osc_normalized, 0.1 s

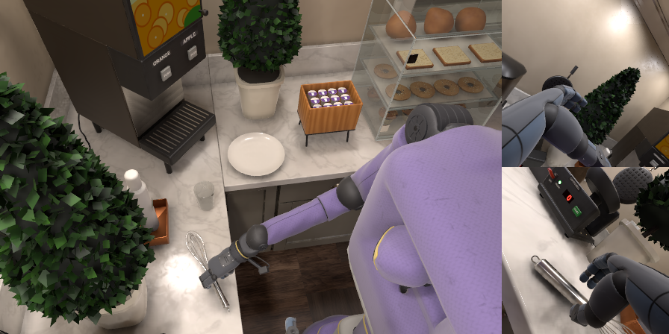R 522 -227 899, 31 -5 -95, 89 37 27, 38, tips 16 13 105, 26 67 106, 7 67 106. L 453 83 1416, 19 -98 -11, -98 -18 -5, 83, tips 17 11 104, 26 -92 107, 7 -92 107. Camera 490 229 1996, -10 -62 -78, -99 15 1

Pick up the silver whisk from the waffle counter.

[0.005, -0.002, -0.008, 0.000, 0.000, 0.000, 0.07, 0.000, 0.000, 0.000, 0.000, 0.000, 0.000, 0.000, 0.000, 0.000, 0.000, 0.000, 0.000, 0.000, 0.000, 0.000, -1.00, 0.000, 0.000, 0.000, 0.000, 0.000, 0.000, 0.000, 0.000, 0.000]
